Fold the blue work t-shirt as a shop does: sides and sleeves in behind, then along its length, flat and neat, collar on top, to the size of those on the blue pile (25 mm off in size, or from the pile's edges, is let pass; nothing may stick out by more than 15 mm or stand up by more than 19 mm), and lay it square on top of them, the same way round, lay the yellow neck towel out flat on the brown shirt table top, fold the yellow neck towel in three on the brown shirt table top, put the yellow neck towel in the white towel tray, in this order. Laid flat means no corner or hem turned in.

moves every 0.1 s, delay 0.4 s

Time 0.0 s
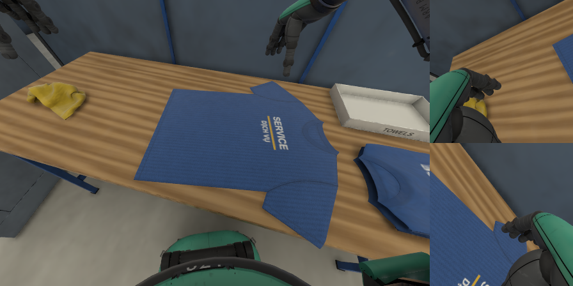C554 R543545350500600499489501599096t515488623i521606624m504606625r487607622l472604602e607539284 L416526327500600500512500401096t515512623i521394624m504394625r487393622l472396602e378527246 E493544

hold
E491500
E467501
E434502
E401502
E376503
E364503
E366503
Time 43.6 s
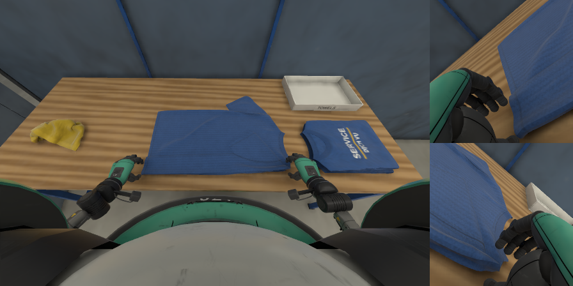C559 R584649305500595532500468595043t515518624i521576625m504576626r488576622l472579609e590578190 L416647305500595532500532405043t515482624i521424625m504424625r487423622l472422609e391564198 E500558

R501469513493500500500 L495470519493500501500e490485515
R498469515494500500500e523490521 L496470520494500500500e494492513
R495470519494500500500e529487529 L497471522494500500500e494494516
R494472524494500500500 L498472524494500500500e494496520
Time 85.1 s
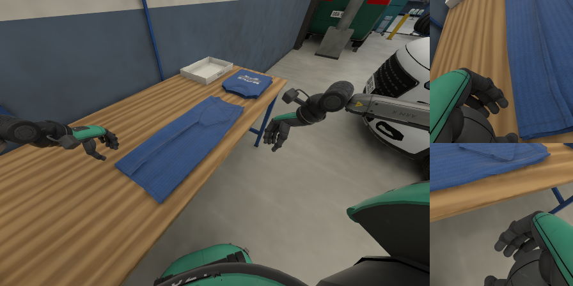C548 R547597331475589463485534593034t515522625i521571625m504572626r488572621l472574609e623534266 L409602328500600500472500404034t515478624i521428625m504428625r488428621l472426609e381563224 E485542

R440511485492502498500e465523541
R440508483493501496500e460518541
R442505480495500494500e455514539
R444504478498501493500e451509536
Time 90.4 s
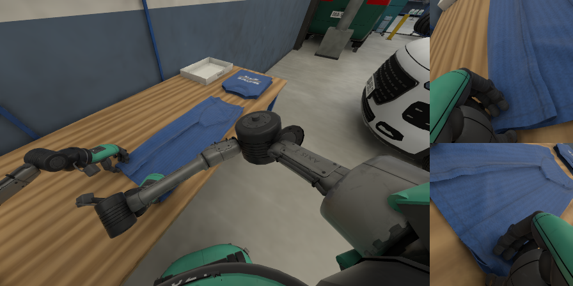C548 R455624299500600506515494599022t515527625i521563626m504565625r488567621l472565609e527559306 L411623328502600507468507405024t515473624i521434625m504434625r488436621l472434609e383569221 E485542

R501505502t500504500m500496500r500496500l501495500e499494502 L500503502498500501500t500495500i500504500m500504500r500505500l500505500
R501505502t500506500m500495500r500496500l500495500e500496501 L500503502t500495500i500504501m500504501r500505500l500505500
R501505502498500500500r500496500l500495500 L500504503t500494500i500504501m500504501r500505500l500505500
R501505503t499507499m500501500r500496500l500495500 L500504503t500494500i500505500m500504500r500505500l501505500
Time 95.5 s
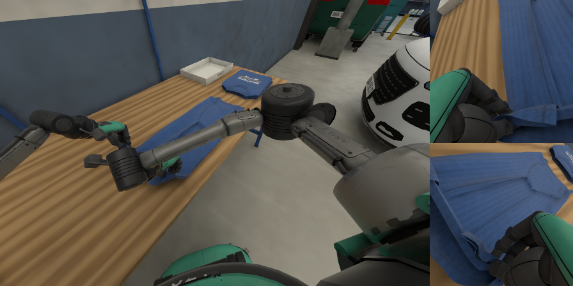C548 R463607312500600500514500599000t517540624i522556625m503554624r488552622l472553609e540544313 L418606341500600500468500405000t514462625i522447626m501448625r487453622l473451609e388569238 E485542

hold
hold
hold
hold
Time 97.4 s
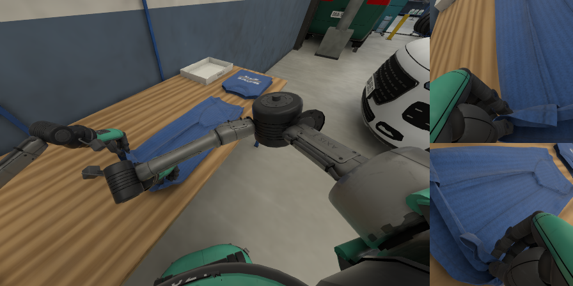C548 R459616306500600501514499599000t517540624i522556625m503554624r488552622l472553609e533550310 L414614334500600500468500405000t514462625i522447626m501448625r487453622l473451609e386570230 E485542

R498509495 L497508495502500499500
R499504498501500500500 L499504498502500499500
hold
R500500500
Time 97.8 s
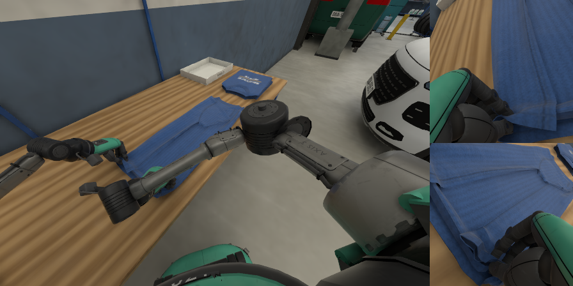C548 R456622302501600506514494599000t517540624i522556625m503554624r488552622l472553609e528553307 L412621331501600505468505405000t514462625i522447626m501448625r487453622l473451609e385571224 E485542

hold
Rt504538477m502491496 Lt507455474m504512494
Rt502527486i498488494m501497498r500505500l499505500 Lt505467483i497516492m503506496r500494501l498494501
R500499501t499502497i499503499m501508500r500512500l499511501 L501500501499500500500t502494495i499497498m502492499r500486501l498486501
R500499502t498484500i499514501m500515501r500516500l500518500 L501500502t501515500i501484500m500484500r499479500l499479501
R500499502499500500500t498480501i500515501m500516501r500511500l501513500 L501499502t502519500i505484500m501485500r500484499l501481499
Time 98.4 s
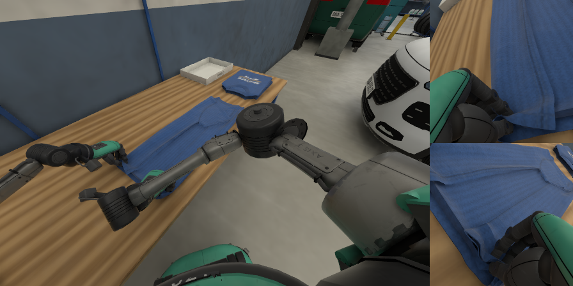C548 R456624302501600507514493599000t517540624i522556625m503554624r488552622l472553609e527554307 L411622330502600507468507405000t514462625i522447626m501448625r487453622l473451609e384571223 E485542

R500500502t499479501i500513501m500511501r500510500l501508499 L502499501t501520501i503483500m500486501r501492499
R499500502t500491501i500505501m500504501l501505499 L502499501499500501500t500508500i501493499m500494500r501494499
R499499502t500498500i500501500 L501500502t500501500i500498500m500498500r500496500
R500499501499500500500i500499500r500501500l500502500 L501500502i499501500
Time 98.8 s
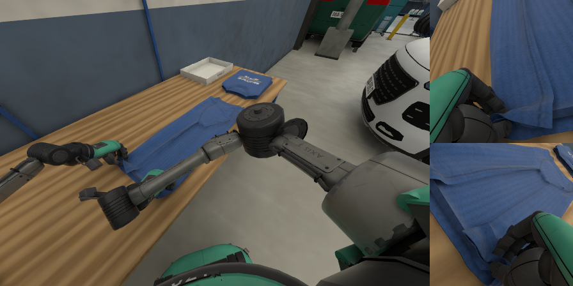C548 R456623302501600506514493599015t516535623i521564625m504565624r488565622l471567610e527554307 L411622331502600506468506405013t515466624i520438626m504437625r487436622l471434611e385571224 E485542

hold
Rt500501500 Li500501500
hold
hold
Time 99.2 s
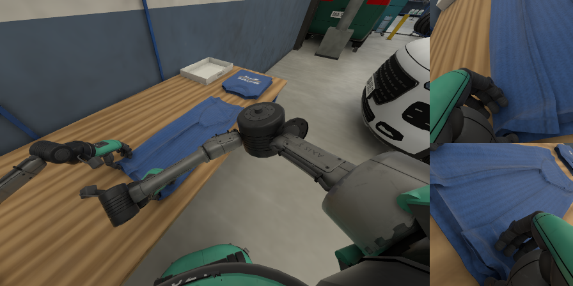C548 R455623303501600506514494599036t515521624i521572626m504572626r488572622l473574609e528554307 L412622332501600505468505405036t515479624i521427625m504428625r488429622l472427609e385571225 E485542

R500504500 L500504500
R500508500 L500509500
R500506500
L500503499
R500504500
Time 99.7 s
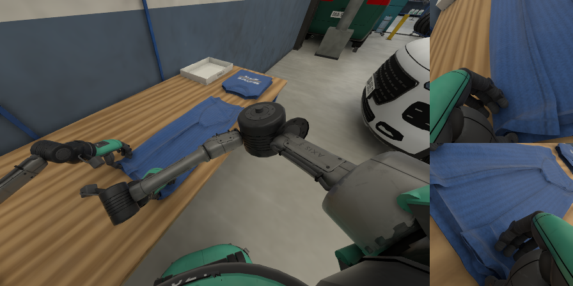C548 R456624303501600505514495599035t515522624i521572625m504572626r488572622l472574609e528554307 L412622332501600505468505405034t515478624i521429625m504429625r487428622l472426609e385572225 E485542

hold
Rt500502500i500497500m500497500r500497500l500497500 Lt500497500i500503500m500502500r500503500l500503500
R500504501t500504500i500495500m500495500r500495500l500495500 L500503501t500495500i500505500m500504500r500505500l500505500
R500504502500500500500r500495500l500495500 Li500505500r500505500l500505500
R501504502t500504500i500495500m500495500r500495500l500495500 L500503501t500495500i500506500m500504500r500505500l500505500
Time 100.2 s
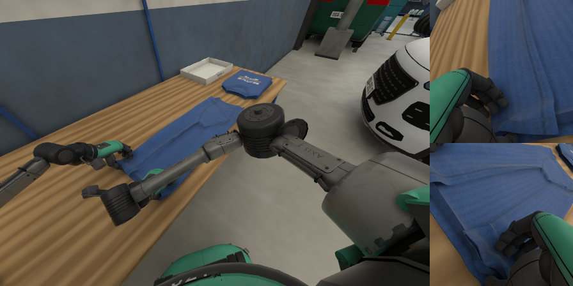C548 R455625303501600505514495599034t515522624i521571625m504572625r488572622l472574609e527554307 L412623332501600506468506405034t515478624i521429625m504429625r487428622l472427609e385572225 E485542

R501504501t500504500i500495500m500495500r500495500l500495500 L500503501t500495500i500506500m500504500r500505500l500505500
R501504501i500495500r500495500l500495500 L500503502i500506500m500504500r500505500l500505500
R501504502500500499500t500504500i500494500m500496500r500495500l500495500 L500504501500500500500t500495500i500507499m500504500r500505500l500505500
Rt500504500i500494500m500496500r500495500l500495500 L500504501t500495500i500507499m500504500r500505500l500505500
R500504501t500504500i500494499m500496500r500495500l501495500 L500504501t500495500i500507500m500504501r500505500l500505500
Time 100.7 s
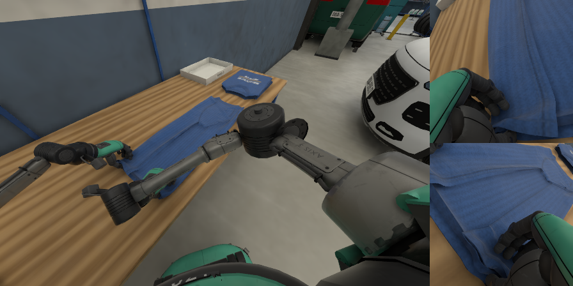C548 R455625304500600506514494599026t515525624i521567625m504567625r488566622l472567609e527554307 L412623333501600506468506405024t515473624i521433626m504433625r487434622l472433609e386572226 E485542

R501504501t500504500i500493499m500496500r500494500l501495500 L500504501t500494500i500506500m500504501r500506500l500505500
R501504501t500504500i500493499m500496500r500494500l500495500 L500504501t500494499i500507499m500505500r500506500l500505500
R501504502500500500500t500505500i500495500m500496500r500494500l500495500 Lt501493500i500509499m500506500r500506500l501505500
Rt500505500i500495500m500496500r500494500l500495500 L500504500499500499500t501493499m500506499r500506500l501506500
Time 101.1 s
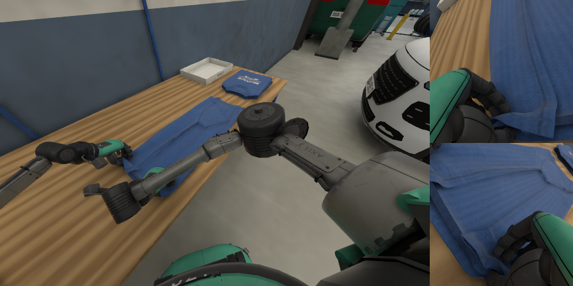C548 R455625305501600507515493599018t515529624i521562626m504562625r488559622l472561609e527554307 L412623334502600507468507405015t515468625i521439626m504438625r487441622l472439609e386573226 E485542

R500504501t500505500i500495500m500496501r500494500l500495500 L500505501t501493499m500506499r500506500l500505500
R500504501t500506500i500494500m500496501l500495500 L500505501t501496499i499501499m500506500l500505500
Rt499507500i500493499m500495500
R500505500t499508499i500493498m500494499r500498499 Lt502487497i499507498m500502499
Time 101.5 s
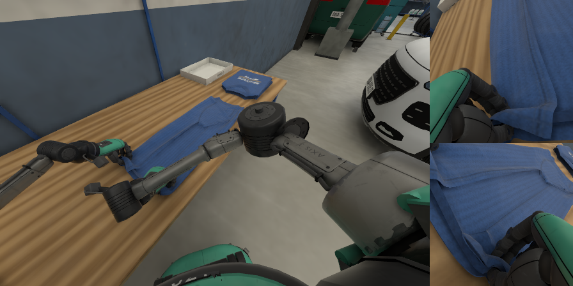C548 R456625306501600507515493599009t515533625i521556626m504557625r487553622l472555609e528554307 L413623334502600507468507405006t514464625i522444627m504442626r487448622l472445609e386573227 E485542

Rt499506498i500496499m500498499 Lt503472489i499516494m500505496
Rt501523492i499488496m501494498 Lt506459478i498524489m500509494
Rt504538482i498481491m501490495 Lt507455474i497526487m501512494
Rt506547473i496475486m501487493 Lt507456474
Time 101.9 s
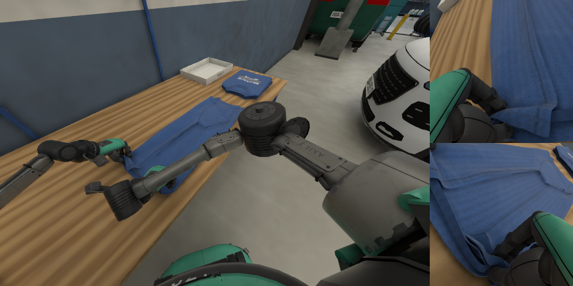C548 R456624306501600507515493599003t516535626i521552626m504554626r487548622l472549609e528554308 L413623335502600507468507405003t514464625i521446626m504447626r487453622l472451609e386573227 E485542

hold
Lt507456474
Ri496474487m502488494
Li497527487
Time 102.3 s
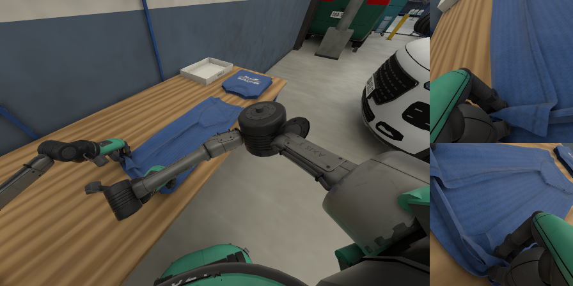C548 R456624306501600507515493599001t516536625i521551626m504552625r487548622l472549609e528554308 L413623335503600507468507405000t514461625i522447626m504445625r487453622l472451609e386573227 E485542

L500504499500500500500t507457475i497526487
L500503498501500500500t504471485i498514493m499504496r500493501l499494501
L499502497501500500500t502499497i500494499m499491499r499484501l498484501
L499501497501500499500t501517500i500483500m499483500r499477500l500479501
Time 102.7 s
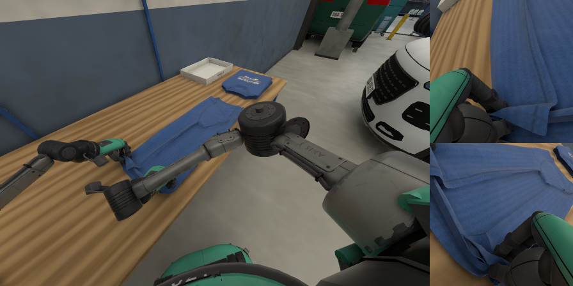C548 R456625306501600507515493599000t516537625i522552626m505552625r487547622l472549609e528554308 L413623335503600507468507405000t514461625i522447626m505445625r487453622l472451609e386573227 E485542

L499500497502500499500t501521500i501481500m500484501r500481500l500484500
Ri496474486 L500498498t500521501i500482499r501489499l501492499
L500497498502500499500t500508500i500488498m500497500l501494499
L500497498502500499500t500501500i500498499l501495499
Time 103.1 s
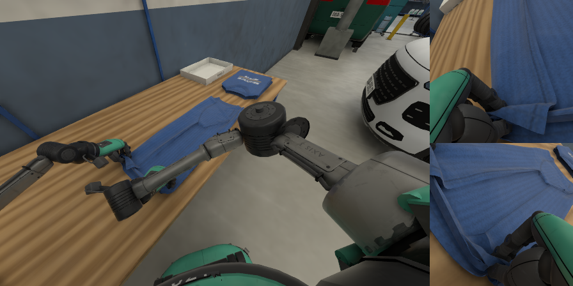C548 R456625306501600507515493599000t516536625i522551626m506552625r487547622l472549609e528554307 L413623334503600509468509406003t514460623i521443626m504440624r487442623l471441610e386573226 E485542

L499497498502500499500i500503500
L499497498502500499500t500496500i500499501r500502500l500501500
L500498498502500499500t501491499i500500501m500501500
L500499499t500500501i500502500m500500501r500499500l500499500
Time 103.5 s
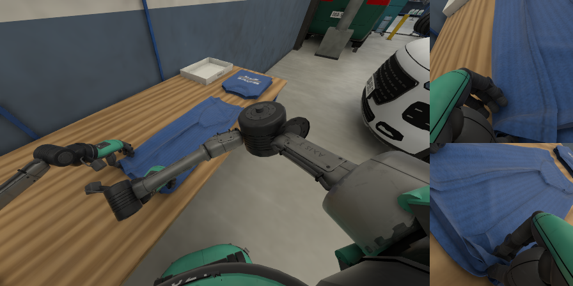C548 R456625306501600507515493599000t516537625i522551626m506552625r487547622l472549609e528554307 L413622333504599512469512406040t515481624i521423625m504427625r487428622l472428610e385572223 E485542

Lt500502500m500500501l500498500
Lm500499500
Li500501500m500500499
Lt500501500
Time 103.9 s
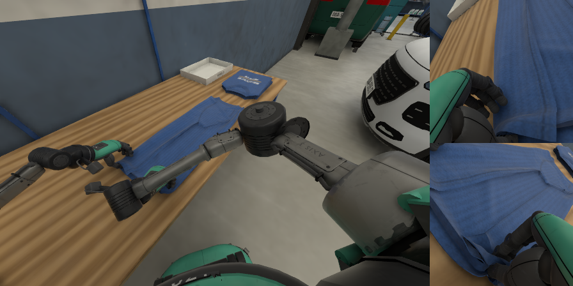C548 R456625306501600507515493599000t516537625i522551626m506552625r487547622l472549609e528554307 L413621332505599515469515406033t515475624i521424626m504428625r487429622l472427610e384571221 E485542

hold
L500501501
hold
hold
L500501501
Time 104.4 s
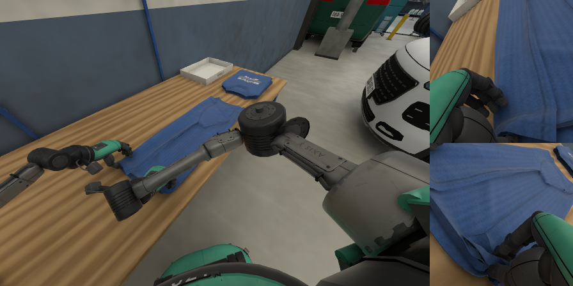C548 R456625306501600507515493599000t516537625i522551626m506552625r487547622l472549609e528554307 L413621332505599515469515406036t515479624i521428625m504428625r487427622l472425610e384571221 E485542

L500506501
L500510500
L500508500
hold
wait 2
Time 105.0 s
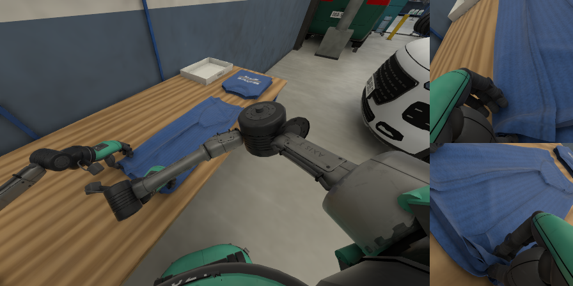C548 R456625306501600507515493599000t516537625i522551626m506552625r487547622l472549609e528554307 L413623333505599515469516406036t515479624i521428625m504428625r487427622l472425610e385572221 E485542

L500505500501500500500t500496500i500504500m500504500r500506500l500504500
L500505501503500499500
L500505501503500499500i500504500m500504500r500506500l500504500
L500505502503500499500t501497500i500504500m500504500r500506500l500505500
L500505502503500498500t501497500i500504500m500504500r500506500l500505500
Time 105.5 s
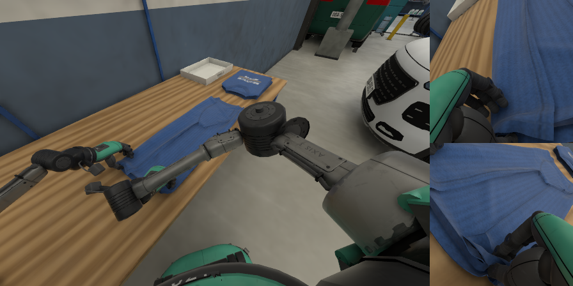C548 R456625306501600507515493599000t516537625i522552626m506552625r487547622l472549609e528554308 L413623333505599515469516406035t515478624i521429625m504428625r487428622l472426610e385572222 E485542

L500505501504500498500i500504500m500504500r500506500l500505500
L500505501t500498500i500504500m500504500r500506500l500506500
L500505501503500499500t500498501i500504500m500504500r500506500l500506500
L500505502504500499500i500504500m500504500r500506500l500506500
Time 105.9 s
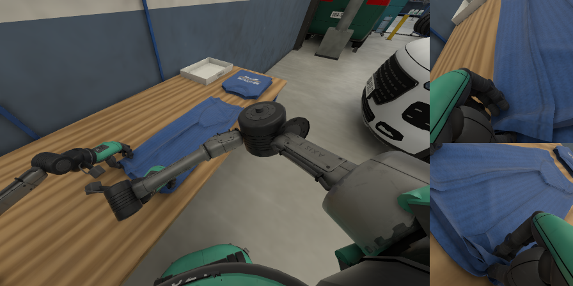C548 R456625306501600507515493599000t516537625i522552626m506552625r487547622l472549609e528554308 L413623333506598520469521407024t515473624i521434625m504434625r487436622l472432610e385573220 E485542

L500505502503500499500t501498501i500505500m500504500r500506500l500506500e499499497
L500505502503500498500t500497500i500505500m500504500r500506499l500506500
L500505502503500498500t500497500i500505500m500504500r500506499l500506500
L500505501503500499500t500497500i500505500m500505500r500506500l500506500
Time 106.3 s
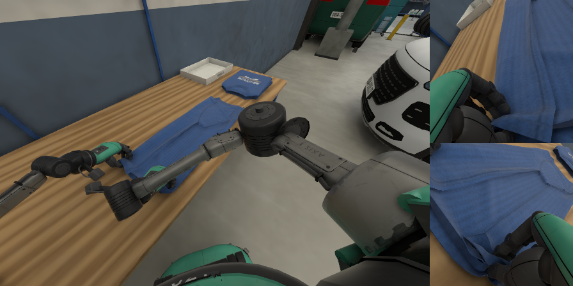C548 R456625306501600507515493599000t516537625i522552626m506552625r487547622l472549609e528554308 L413623334508597524469526408016t515469624i521439625m504439625r487444622l472439610e385573219 E485542

L500504501503500499500t500498501i500505500m500505500l501506500
L500504501503500499500t500498501i500506500m500505500
L500504502503500499500t500497501i500506499m500505500
Lt500495500i500508498m500506499
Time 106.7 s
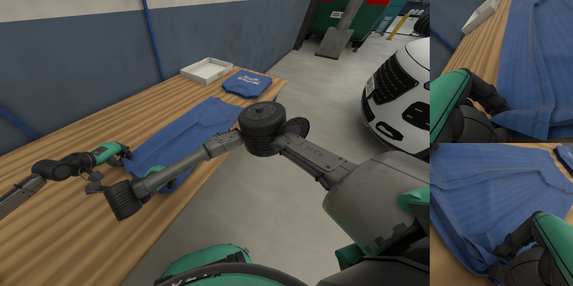C548 R456624306501600507515493599000t516537625i522552626m506552625r487547622l472549609e528554308 L414623334509595529470530410006t515465624i521444626m504443625r487451622l472446610e384572218 E485542

Lt500498499m500506499
Lt501490497i499507498m500504498
Lt503473489i498516493m501508495
Lt505459479i497523489m501511493
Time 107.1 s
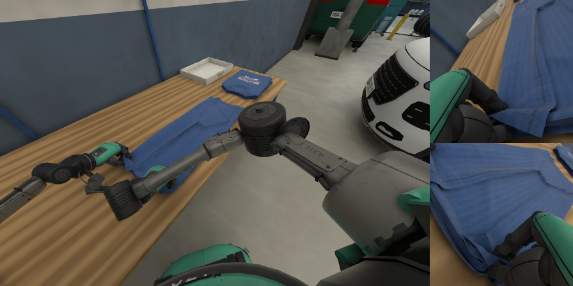C548 R456625306501600507515493599000t516537625i522552626m506552625r487547622l472549609e528554308 L414623335510594532470534411002t515464625i522447626m504447626r487453622l473450610e384572217 E485542

Lt506455475i495526487m501513493
Li493524488
Li495527486
hold
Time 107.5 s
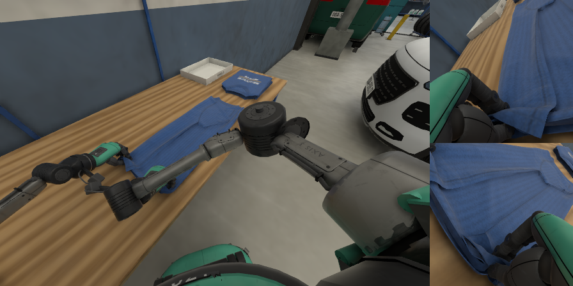C548 R456624306501600507515493599000t516537625i522552626m506552625r487547622l472549609e528554308 L414623335510594533470534411000t516464625i526449626m505448626r487453622l473451610e385572217 E485542

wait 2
R502500501 L500500502499500500500
R503494503 L501495504497500501500
R503487506499500500500 L503486506496500501500
R504480507498500500500 L505479508495500502500
R507475508 L506475509495500502500
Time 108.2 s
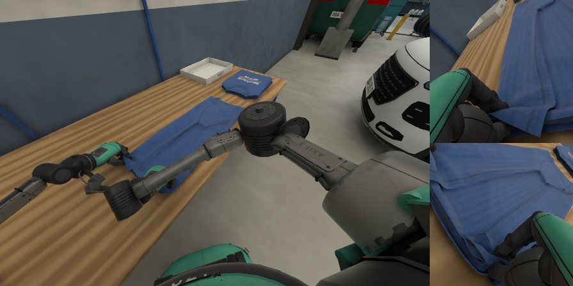C548 R456624306501600507515493599000t516537625i522552626m506552625r487547622l472549609e528553308 L414623335511594532470534411000t514462625i522447626m503448626r487453622l473451610e385572217 E485542

R508474509499501500500e513490507 L507474511494500502500
R508474511499501500500 L508474513494500502500
R508476512498501500500 L509475514494500502500
R509475514 L509475514494500502500
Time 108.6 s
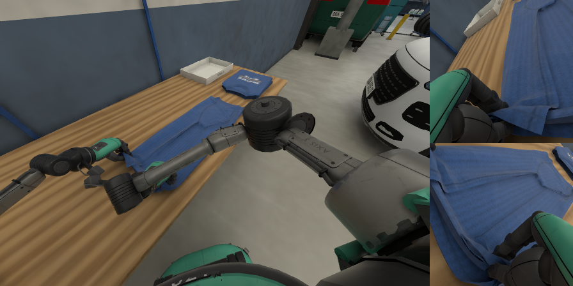C548 R458618308501600505515495599000t516537625i522552626m506552625r487547622l472549609e532549310 L415617337509596526469528409000t514462625i522447626m503448626r487453622l473451610e385572222 E485542

R510476513 L509475514494500502500t507456474m502515492
R510475514499501500500 L510475515494500502500
R510476515 L511476516494500502500i496528485
R510477517499501500500e514479503 L511477518495500502500
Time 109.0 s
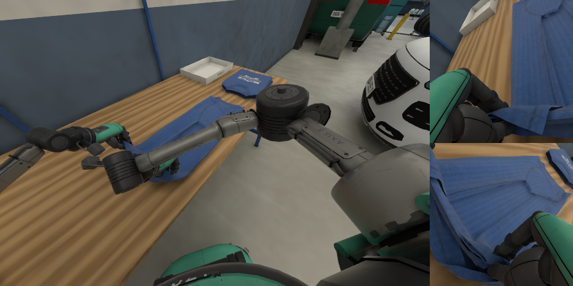C548 R461607313501600503516497599000t516537625i522552626m506552625r487547622l472549609e538544312 L419605342506598518469519407000t514463625i522448626m503448626r487453622l473451610e387571232 E485542

R511478517499501500500e516477503 L511478518495500503500t507455474
R511479516e516482502 L511480517495500503500
R510483515499500500500 L511483516495500502500
R508486512 L509485513496500501500
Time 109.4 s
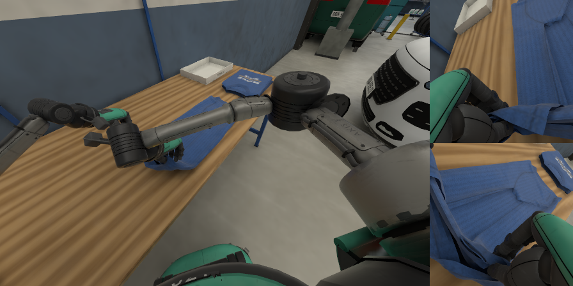C548 R465597319501600502517498599000t516537625i522552626m506552625r487547622l472549609e544537314 L423595348504600509468510406000t514463625i522448626m503449626r487453622l473451610e391568245 E485542

R506491509499500500500 L506490509
R503495504 L503495504
R501498501 L501498501500499500500
L500499500
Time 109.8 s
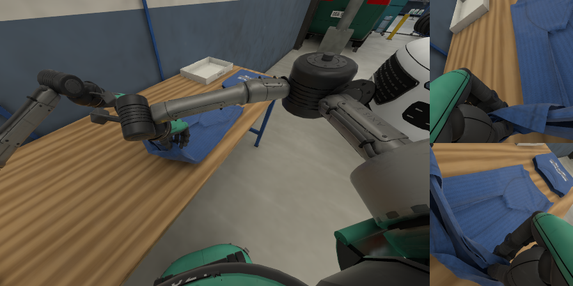C548 R470589326500600501518499598000t516537625i522552626m506552625r487547622l472549609e550531314 L427587355500600501468501405000t514463625i522447626m503449626r487453622l473451610e396564256 E485542

hold
hold
hold
hold
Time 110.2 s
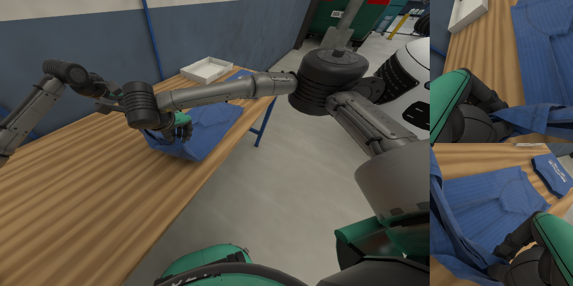C548 R471587328500600500518500598000t516537625i522552626m506552625r487547622l472549609e551531315 L429585357500600500469500405000t514463625i522447626m503449626r487453622l473451610e397563258 E485542

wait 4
B502497500
B507492500
B512486500
B518480500
L502501502499500501500 B523473500
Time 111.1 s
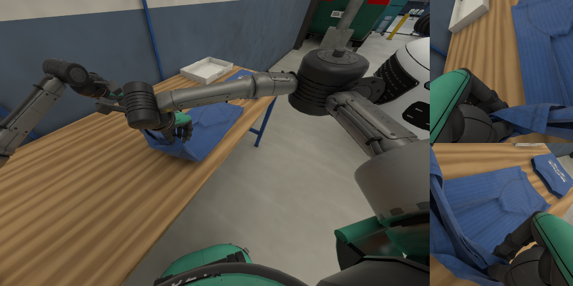C548 R471587328501600500518500598000t516537625i522552626m506552625r487547622l472549609e551531315 L429585357500600500469501405000t514463625i522447626m503449626r487453622l473451610e397563258 E485542

B527468500
B530464499
B534461499
B536458500
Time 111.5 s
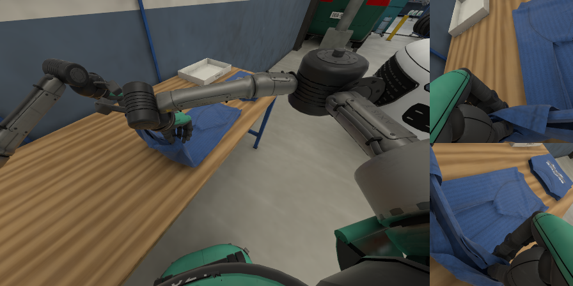C548 R471587328501600500518500598000t516537625i522552626m506552625r487547622l472549609e551531315 L429585357500600500469500405000t514463625i522447626m503449626r487453622l473451610e397563258 E485542

B538457500
B538456500
B538456499
B537457500
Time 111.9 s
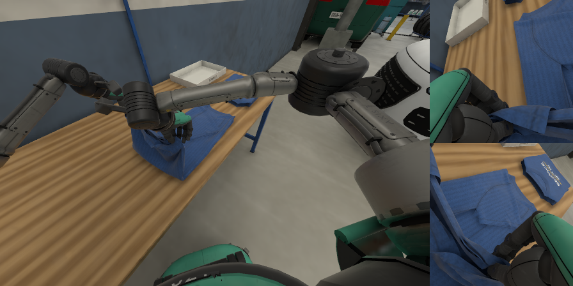C548 R471587328500600500518500598000t516537625i522552626m506552625r487547622l472549609e551531315 L429585357500600500469500405000t514463625i522447626m503449626r487453622l473451610e397563258 E485542

B535459500
B532462500
B529467499
B525472499
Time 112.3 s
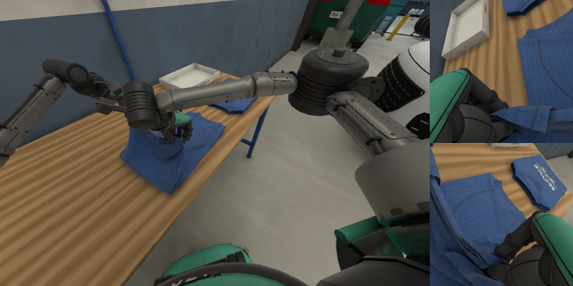C548 R471587328500600500518500598000t516537625i522552626m506552625r487547622l472549609e551531314 L428585357500600500469500405000t514463625i522447626m503449626r487453622l473451610e397563258 E485542

B520477500
B515482500
B510488500
hold
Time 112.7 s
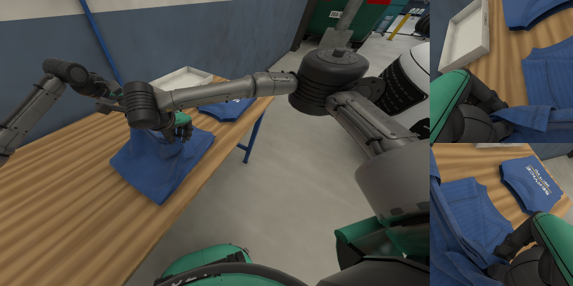C548 R471587328500600500518500598000t516537625i522552626m506552625r487547622l472549609e551531314 L428586357499600500469500405000t514463625i522447626m503449626r487453622l473451610e397563257 E485542

hold
hold
hold
L501500501
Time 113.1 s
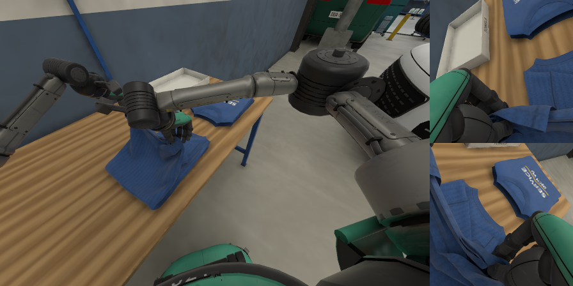C548 R471587328500600500518500598000t516537625i522552626m506552625r487547622l472549609e551531314 L428586357499600500469499405000t514463625i522447626m503449626r487453622l473451610e396563257 E485542

hold
hold
hold
hold
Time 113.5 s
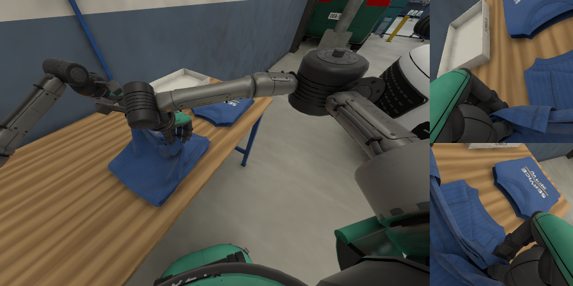C548 R471587328500600500518500598000t516537625i522552626m506552625r487547622l472549609e551531315 L429585357500600500469500405000t514463625i522447626m503449626r487453622l473451610e397563258 E485542

hold
hold
hold
R500502500 L500502500e501505501
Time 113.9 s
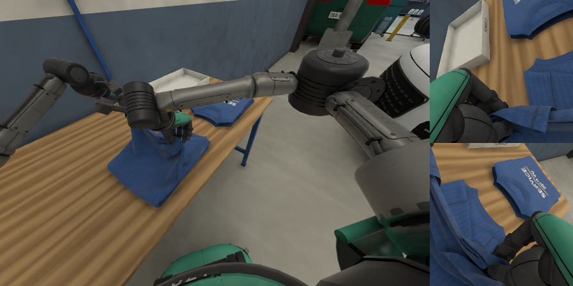C548 R471587328500600500518500598000t516537625i522552626m506552625r487547622l472549609e551531315 L429585357500600500469500405000t514463625i522447626m503449626r487453622l473451610e397563258 E485542

R500509500e499504502 L500510500e504517502
R500519500499500500500e498509504 L500520500499500500500e506530504
R500524501e498515506 L500525500e505536504
R500524500e498518507 L500524501e504536504
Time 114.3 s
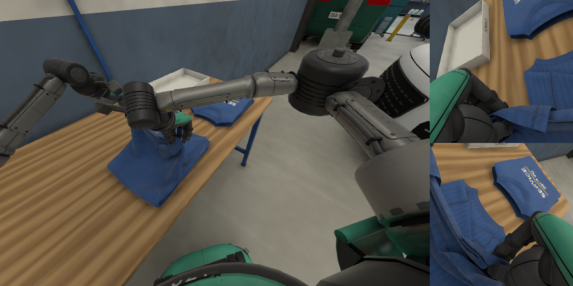C548 R471587328500600500518500598000t516537625i522552626m506552625r487547622l472549609e551531315 L429585357500600500469500405000t514463625i522447626m503449626r487453622l473451610e397563258 E485542

R500518500e498516506 L500518500e503532505
R500510499501500500500e498511505 L500509499e502525505
R500502498e499502502 L501500499501500500500e502514503
hold
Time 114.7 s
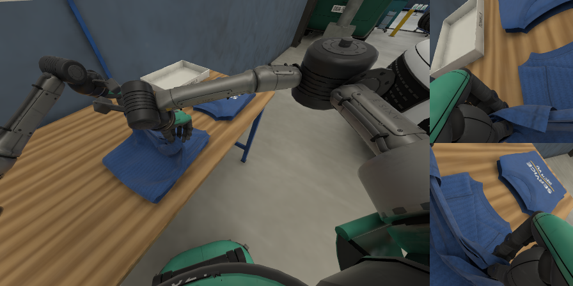C550 R472587324500600499518501598000t516537625i522552626m506552625r487547622l472549609e552527313 L430586353500600499469499405000t514463625i522448626m503449626r487453622l473451610e400568256 E485542

hold
hold
hold
R500500501
